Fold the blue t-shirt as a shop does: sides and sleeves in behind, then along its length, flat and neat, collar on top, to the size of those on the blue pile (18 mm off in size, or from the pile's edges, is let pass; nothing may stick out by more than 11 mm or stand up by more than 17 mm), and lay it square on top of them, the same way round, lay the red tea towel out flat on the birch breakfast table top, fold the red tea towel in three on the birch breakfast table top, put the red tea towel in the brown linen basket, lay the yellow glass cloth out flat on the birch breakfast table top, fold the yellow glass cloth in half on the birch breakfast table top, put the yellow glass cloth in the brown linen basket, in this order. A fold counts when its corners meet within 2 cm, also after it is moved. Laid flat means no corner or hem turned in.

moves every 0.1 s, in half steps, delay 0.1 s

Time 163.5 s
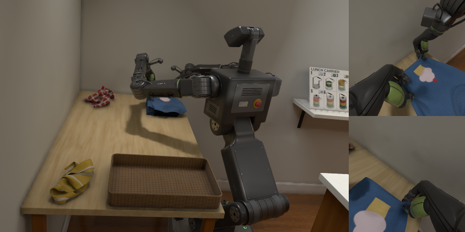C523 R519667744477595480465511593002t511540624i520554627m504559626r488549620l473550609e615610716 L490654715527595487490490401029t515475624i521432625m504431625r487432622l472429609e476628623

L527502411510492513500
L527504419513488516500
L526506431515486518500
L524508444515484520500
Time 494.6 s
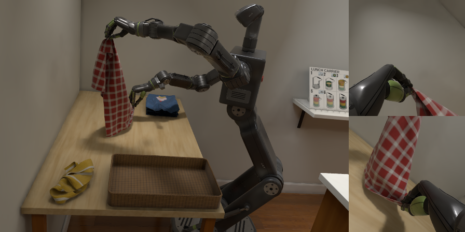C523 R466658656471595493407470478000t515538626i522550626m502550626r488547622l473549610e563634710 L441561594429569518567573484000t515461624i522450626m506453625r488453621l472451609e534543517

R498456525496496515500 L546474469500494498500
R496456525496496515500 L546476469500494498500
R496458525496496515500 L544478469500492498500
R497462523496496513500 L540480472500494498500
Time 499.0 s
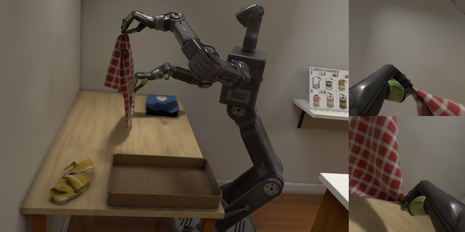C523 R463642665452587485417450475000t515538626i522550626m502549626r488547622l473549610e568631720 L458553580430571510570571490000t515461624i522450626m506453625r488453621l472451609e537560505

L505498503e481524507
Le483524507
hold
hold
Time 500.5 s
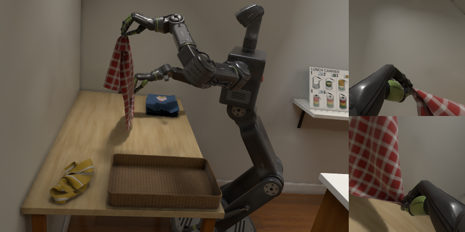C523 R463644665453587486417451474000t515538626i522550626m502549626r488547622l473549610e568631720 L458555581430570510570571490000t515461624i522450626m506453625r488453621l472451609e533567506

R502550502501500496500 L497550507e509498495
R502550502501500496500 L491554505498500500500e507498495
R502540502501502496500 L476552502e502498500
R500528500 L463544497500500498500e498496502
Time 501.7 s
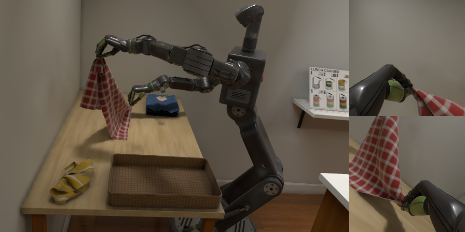C523 R462662664457590489414456477000t515538626i522550626m502550626r488547622l473549610e570637714 L434581578433573510572568489000t515461624i522450626m506453625r488453621l472451609e531560510

R504514501500502498500 L462544487499502496500e481496519
R506516501502502498500 L463546485499502494500e481496519
R506514501502502498500 L467546485499502494500e481492521
R506514501500502498500 L469550484497502494500e481498519
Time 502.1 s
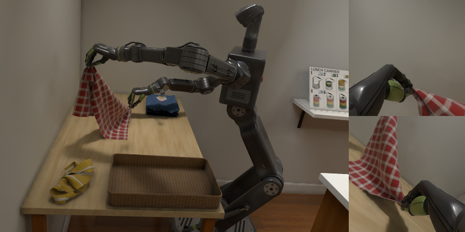C523 R462665665458590490413457478000t515538626i522550626m502550626r488547622l473549610e571638713 L425591575435575511574566487000t515461624i522450626m506453625r488453621l472451609e528559513

R504512501500502498500 L473550484497500494500e480506517
R504512501500502498500 L477552483499502492500e481504519
R504512501500502498500 L483554482499502492500e482506517
R504510501500502498500 L489554483499502490500
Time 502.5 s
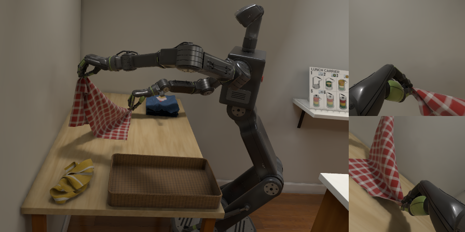C523 R463669665460591490411459479000t515538626i522550626m502550626r488547622l473549610e571639712 L418604571440579511578561485000t515461624i522450626m506452625r488453621l472451609e524559517

R504508499502502498500 L494556485498502488500
R504508499502502498500 L496558486496502488500
R502506502502502498500 L498558486496502486500
R503504504500502498500 L500554486496504486500
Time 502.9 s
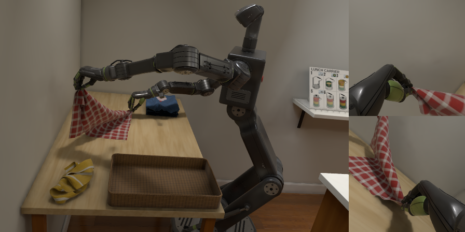C523 R463671664461592492410460480000t515538626i522550626m502550626r488547622l473549610e571640711 L416617567447584511583554483000t515461624i522450626m506452625r488453621l472451609e522562519

R502502502500502498500 L501544490498504488500
R502502500 L503536492498502488500
R502500500500500498500 L501524494499500492500
L502514498497500494500
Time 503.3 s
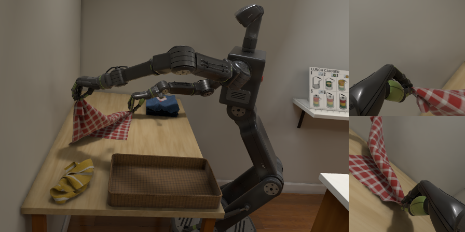C523 R463673665463592492410462481000t515538626i522550626m502550626r488547622l473549610e571641710 L416627565456589510587545480000t515461624i522450626m506452626r488453621l472451609e519563521

L504506499
R502498502
hold
hold
hold
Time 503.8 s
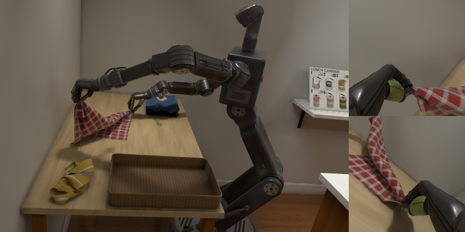C523 R463673665463593492409462481000t515538626i522550626m502550626r488547622l473549610e571640710 L416629564457590509588544480000t515461624i522450626m506452626r488453621l472451609e518563523

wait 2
Lt503473488i497516493m499507496r500497501l499498501
L502498502t501491495i498500498m498494499r500492500l498491502
Lt500513500i500485501m499476502r498473502l498480501
Lt500521500i499477499m499475500r499472501l500479500
Lt500525501i499477499m499479500r500480500l500482499
Lt500514501i499486499r501493498l502489499
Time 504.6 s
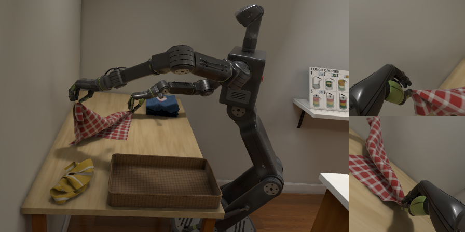C523 R463673665463593492409462481000t515538626i522550626m502550626r488547622l473549610e571640710 L416629564457590509588544480008t515463623i521442626m505439626r487437623l470438611e518563523

Lt500504500i500496500l502494499
hold
hold
Lm500501500
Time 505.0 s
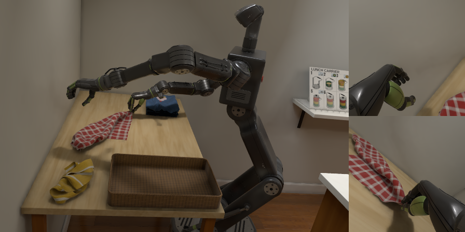C523 R463673665463593492409462481000t515538626i522550626m502550626r488547622l473549610e571640710 L416629564457590509588544480043t515482624i521425625m504424625r487425621l473423609e518563523

hold
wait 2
L502494502
hold
hold
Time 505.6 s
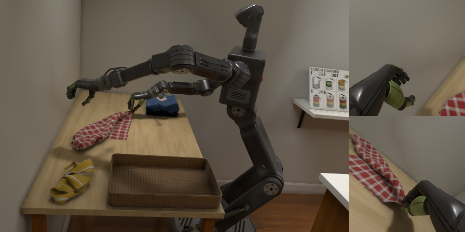C523 R463673665463593492409462481000t515538626i522550626m502550626r488547622l473549610e571640710 L416629564457590509588544480042t515482624i521425625m504425625r487425621l473423609e518563523

L504496501
hold
hold
L502496502
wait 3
L504494499
L505492491
L505486477498496502500
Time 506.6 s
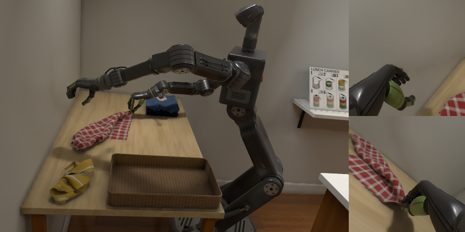C523 R463673665463593492409462481000t515538626i522550626m502550626r488547622l473549610e571640710 L416629564457590509588544480042t515482624i521425625m504425625r487425621l473423609e518562523

L508480460495492505500
L512476444493490505500
L516472429493488505500
L522470418491484505500
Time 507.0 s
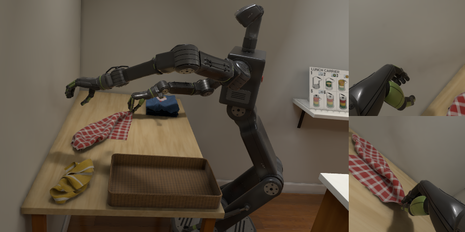C523 R463673665463593492409462481000t515538626i522550626m502550626r488547622l473549610e571640710 L417625554454589504587546483042t515482624i521425625m504425625r487425621l473423609e522561519

L531474410491482505500e546502455
L541480407492480503500e551512450
L549490408494480501500e557518449
L557500417494480499500e556524453
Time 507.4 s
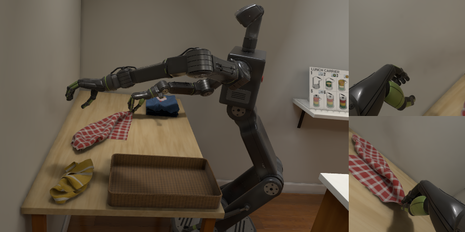C523 R463673665463593492409462481000t515538626i522550626m502550626r488547622l473549610e571640710 L423621537452587493588547491042t515482624i521425625m504425625r487425621l473423609e532561509

L563514430495480495500e558534455
L565526450499482492500
L569538472503486490500
L568548496506490485500
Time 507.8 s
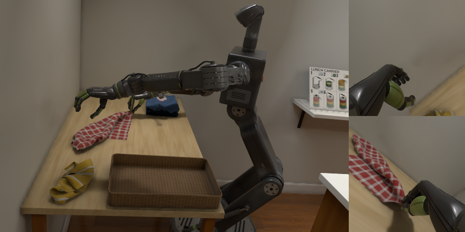C523 R463673665463593492409462481000t515538626i522550626m502550626r488547622l473549610e571640710 L437625520457589484590544504042t515482624i521425625m504425625r487425621l473423609e545569499

L564552523508496483500
Re498500498 L558552550508502483500e523574491
L553548573508508485500e512576500
L548536592510514484500e503578508
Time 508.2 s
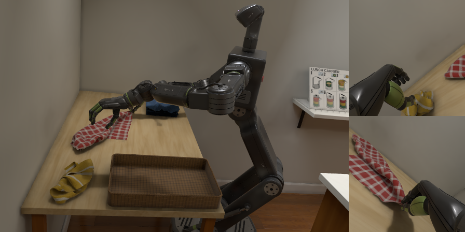C523 R463673665463593492409462481000t515538626i522550626m502550626r488547622l473549610e571640710 L450637527468594489594533507042t515482624i521425625m504425625r487425621l473423609e553586494

L546528604510518484500e494578515
L539516614506522489500e483574523
L537506614505526491500e478568528
L534496610505528493500e474558530
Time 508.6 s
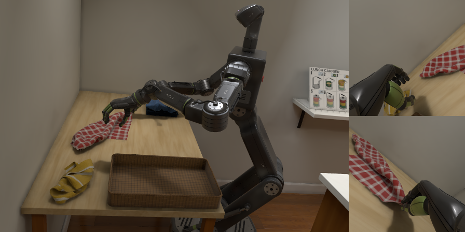C523 R463673665463593492409462481000t515538626i522550626m502550626r488547622l473549610e571640710 L459642551476597498597524494042t515482624i521425625m504425625r487425621l473423609e552602497

L533490600505526495500e474548530
L529486587504524497500
L525484573502520498500
L521486558500516500500
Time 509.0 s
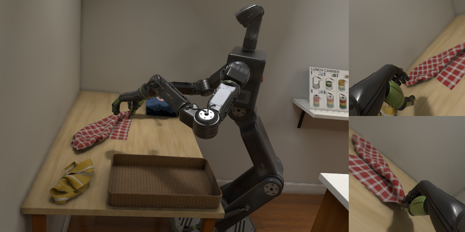C523 R463673665463593492409462481000t515538626i522550626m502550626r488547622l473549610e571640710 L465641569479598504595521479042t515482624i521425625m504425625r487425621l473423609e547613503

L516488540500512500500
L511492523500508500500
hold
hold
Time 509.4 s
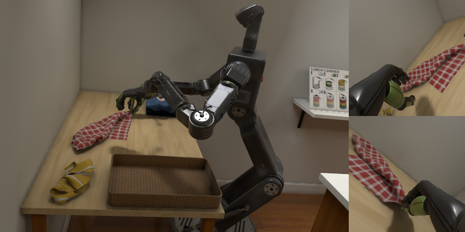C523 R463673665463593492409462481000t515538626i522550626m502550626r488547622l473549610e571640710 L468639579480598506593521469042t515482624i521425625m504425625r487425621l473423609e543616507

hold
hold
L499512508500504498500r500501500l500501500
L497528519497510496500t500495500i500503500m500502500
L492544527497516494500t500500501i500501500m500501500
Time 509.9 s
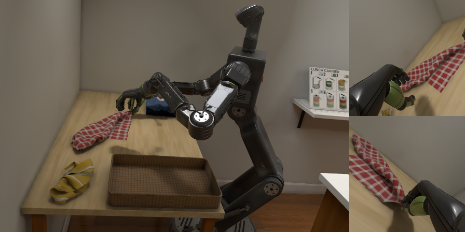C523 R463673665463593492409462481000t515538626i522550626m502550626r488547622l473549610e571640710 L468641580481598507592520467042t515482624i521425625m504425625r487425621l473423609e543616507

L489554532495520493500t500494499i500503499m500502499
L489560536495522491500t500501500i500499500m500500499
L489560536495522491500m500499500
L489560536497522490500i500499501m500499501
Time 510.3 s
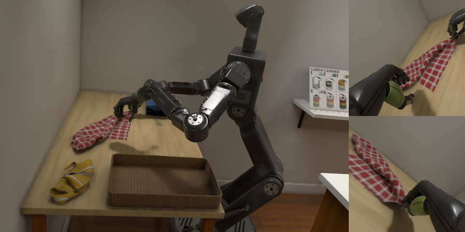C523 R463673665463593492409462481000t515538626i522550626m502550626r488547622l473549610e570640710 L465653586489599505588513453036t515478624i521427625m504427625r487425621l473423609e540622513

L489560536497522492500
L491554532495520493500
L494544527497518494500
L495532519497512496500
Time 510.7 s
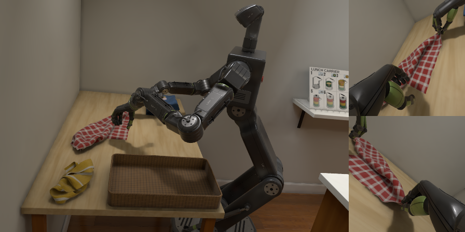C523 R463673665463593492409462481000t515538626i522550626m502550626r488547622l473549610e571640710 L463666593496600503580505440039t515480624i521427626m504426626r487425621l473423609e536627520

L498520512498508498500
L501508508
hold
L502498502500500500500
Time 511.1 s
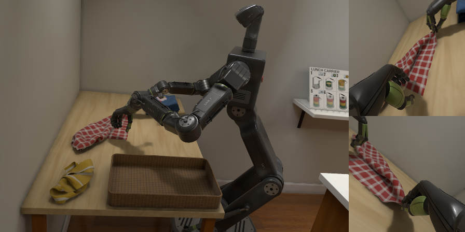C523 R463673665463593492409462481000t515538626i522550626m502550626r488547622l473549610e571640710 L462670596497600502576504436039t515480624i521427626m504426626r487425621l473423609e534628523

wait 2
L501502506
L500508512
L501516518498500498500
L499522522
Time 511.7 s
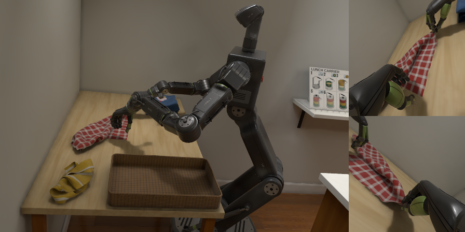C523 R463673665463593492409462481000t515538626i522550626m502550626r488547622l473549610e571640710 L462671597497600502576504436039t515480624i521427626m504426626r487425621l473423609e533629524

L499526518
L500528514500500500500
L503528506
L503524504500500500500
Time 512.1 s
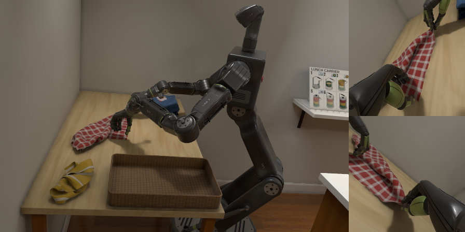C523 R463673665463593492409462481000t515538626i522550626m502550626r488547622l473549610e571640710 L461676600498600501576502436039t515480624i521427626m504426626r487425621l473423609e533632528

L502518502
L502510502
L502504500
hold
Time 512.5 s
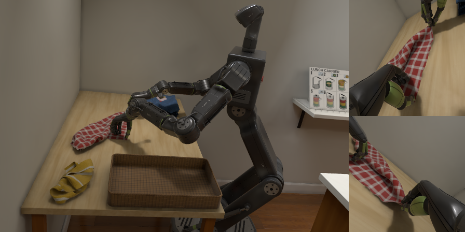C523 R463673665463593492409462481000t515538626i522550626m502550626r488547622l473549610e571640710 L462682601499600501576502436039t515480624i521427626m504426626r487425621l473423609e533634530

hold
hold
L502500502
L502504502
L502506502
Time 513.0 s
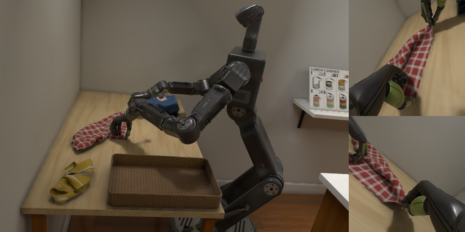C523 R463673665463593492409462481000t515538626i522550626m502550626r488547622l473549610e571640710 L462682601499600501576502436039t515480624i521427626m504426626r487425621l473423609e534634530

L502504500
L502502500
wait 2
Lt500495500i500507499m500506499r500505500l500506500
hold
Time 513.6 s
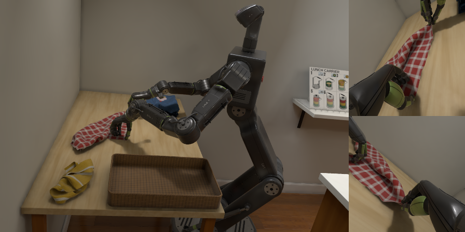C523 R463673665463593492409462481000t515538626i522550626m502550626r488547622l473549610e571640710 L461683601499600501576502436039t515480624i521427626m504426626r487425621l473423609e534634530

Li500506500
Lt500496500i500504500m500504500r500505500l500505500
Lt500496500i500504500m500504500r500505500l500505500
Lt500496500i500505500m500504501l500505500
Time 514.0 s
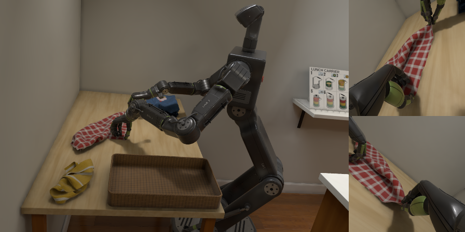C523 R463673665463593492409462481000t515538626i522550626m502550626r488547622l473549610e570640710 L462683601499600501576502436029t515476624i521434625m504432625r487431621l473430609e534634530

Lt500495500i500505500m500504500r500505500l500505500
Lt500495500i500505500m500505500r500505500l500505500
Lt500495500i500505500m500505500l500505500
Lt500495500i500505500m500505500r500505500l500505500
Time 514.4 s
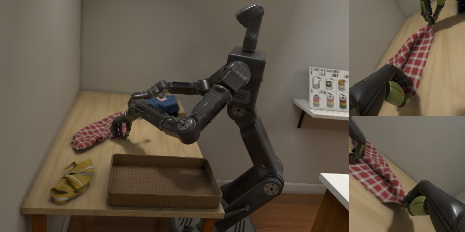C523 R463673665463593492409462481000t515538626i522550626m502550626r488547622l473549610e570640710 L461683601499600501576502436021t515473624i521439625m504437625r487436621l473436609e534634530

Lt501495500i500505500m500505500r500505500l500505500
Lt501494500i500506500m500505500r500505500l500505500
Lt501494500i500506500m500505500r500505500l500505500
Lt500494500i500506499m500505500r500505500l500505500
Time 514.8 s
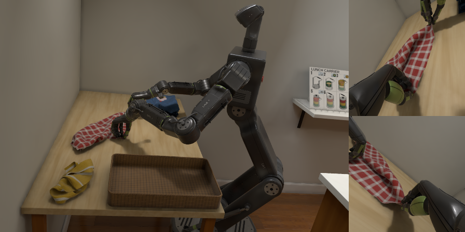C523 R463673665463593492409462481000t515538626i522550626m502550626r488547622l473549610e570640710 L461683601499600501576502436009t515468625i521445626m504444625r487443621l472442609e534634530

L504502501t500494500i500507499m500505500r500505500l500505500
Lt500494500m500506500r500505500l500505500
Lt500493499m500506499r500505500l500504500
Lt501492499r500504500
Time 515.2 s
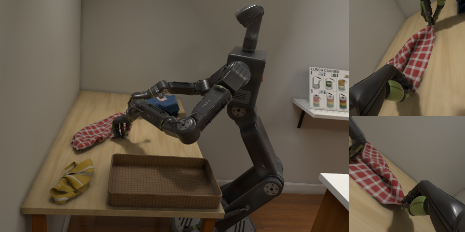C523 R463673665463593492409462481000t515538626i522550626m502550626r488547622l473549610e570640710 L461683601499600501576502436000t514463625i521451625m504448626r487448622l472448609e534634530

Lt501492499
Lt501492499m500501500
Lt501491497m500502499
Lt503479491i499510496m501505497
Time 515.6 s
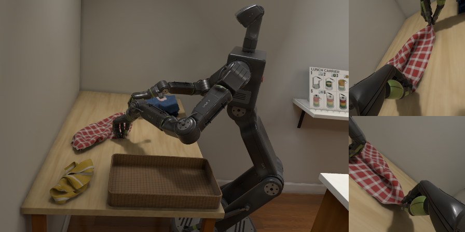C523 R463673665463593492409462481000t515538626i522550626m502550626r488547622l473549610e570640710 L462683601499600501576502436000t514460626i521450625m504453625r487453622l472451609e534634530

Lt504469485i498516493m501508496
Lt505468484i497518492m501508496
Lm501508496
Lt505472485
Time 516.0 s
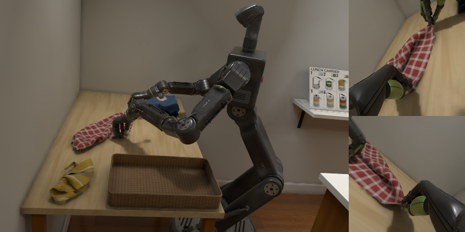C523 R463673665463593492409462481000t515538626i522550626m502550626r488547622l473549610e570640710 L462683601499600501576502436000t514454624i522450626m503454625r487453622l472451609e534634530

Lt505472486
hold
Lm501508496
hold
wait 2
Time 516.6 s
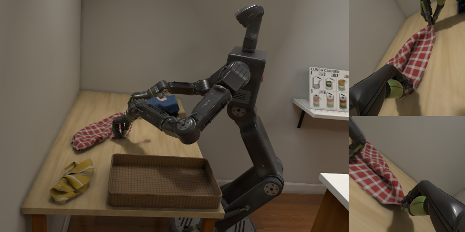C523 R463673665463593492409462481000t515538626i522550626m502550626r488547622l473549610e571640710 L461683601498600502576502436000t514452623i523450626m503455625r487453622l472451609e534634530

hold
Li496518492
hold
Lm502507496
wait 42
L502492500
L502484500
L502472500
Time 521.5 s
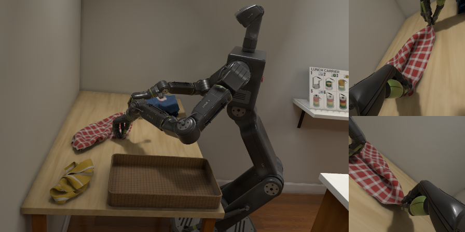C523 R463673665463593492409462481000t515538626i522550626m502550626r488547622l473549610e571640710 L462683601499600501576502436000t513451623i521450626m503455625r487453622l472451609e534634530

L502468502500502500500
L502478502
L502490502
hold
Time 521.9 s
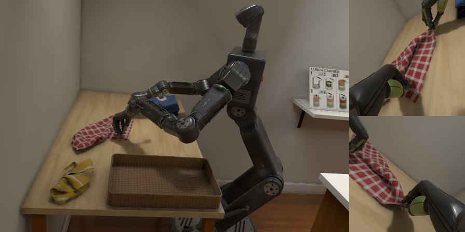C523 R463673665463593492409462481000t515538626i522550626m502550626r488547622l473549610e571640710 L462678601499600501576502435000t513451623i521450626m503455625r487453622l472451609e533632529

Lt502505502i500501500m501497501r500498500l500499500
Lt501506501i501499501m501495501r500496500l500496500
L502496502500502500500t501506500i501498501m500494501
L502492502500506500500t499514501i501492502m498487503r500491501l499490502
L503488504500510500500t499526502i503479502m498476503r500481502l498481502
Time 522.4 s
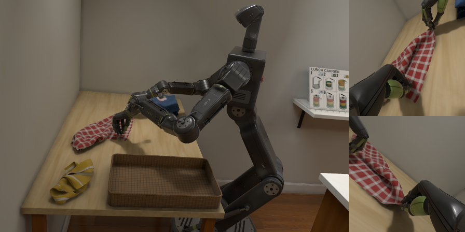C523 R463673665463593492409462481000t515538626i522550626m502550626r488547622l473549610e571640710 L462678601499600502576502434000t514454623i522447626m504453625r487450622l472448609e533632529

L503488504500510500500t499535501i501474500m498466502r499471501l499474501
L503490504500512502500t500528499i500477499m501478499r501478500l501475499
L503492506500512502500t501516499i498484498m502488498
L503494506500512500500t501506499i498491497m502494498r501491498l502490498
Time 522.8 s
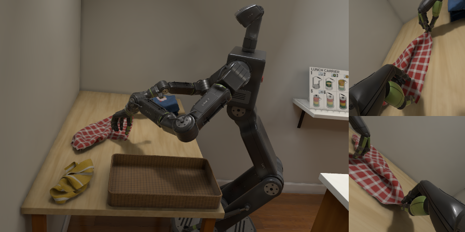C523 R463673665463593492409462481000t515538626i522550626m502550626r488547622l473549610e571640710 L462676601499600502570502429048t513486625i524424628m501421627r487424623l471423611e532631528

L503496504500510500500r500494499l501496499
L503496504500508500500
L504498501500506500500i499500500
L502498502500504500500t501500501
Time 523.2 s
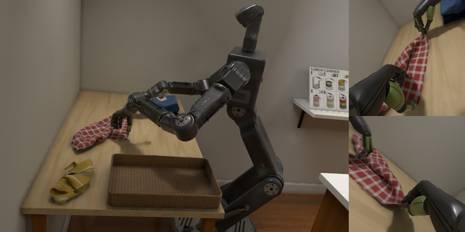C523 R463673665463593492409462481000t515538626i522550626m502550626r488547622l473549610e571640710 L462676602498600502565502424061t514491624i522415626m503416625r488416622l473413609e531630529

L502498502
hold
hold
hold
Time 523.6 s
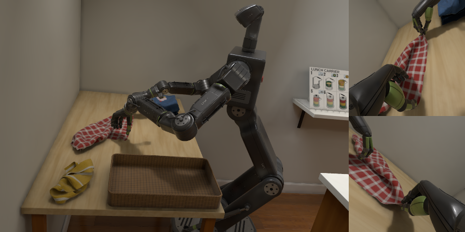C523 R463673665463593492409462481000t515538626i522550626m502550626r488547622l473549610e571640710 L462676602499600502563502423061t515491625i521416626m503415625r488415622l473413609e530630529

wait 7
L502498500500496500500t500497500i500504500m501505500r500505500l500505500
L500498500500488500500
L500496498500480500500t500496500m500505500r500505500
L500496498500474502500t500497500i500505500m500504500r500503500l500503500
L498498498500472502500t500496500r500502500
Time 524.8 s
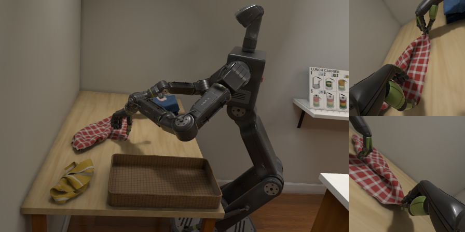C523 R463673665463593492409462481000t515538626i522550626m502550626r488547622l473549610e571640710 L461676602499600502569502428054t515489625i521419626m504420625r488420622l473418609e531631529

L498498500500472500500
L498498498500472500500m500501500
L498498498500472500500t500498500
L498498498500472500500
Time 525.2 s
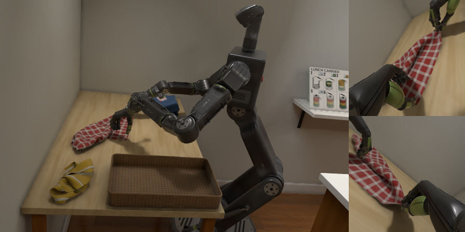C523 R463673665463593492409462481000t515538626i522550626m502550626r488547622l473549610e571640710 L461676602498600502583503444047t516485625i521423626m504423625r488422622l473420609e533633530

L498498498498472500500
L500498498498472500500
L500498498500472502500
L498498498500474502500
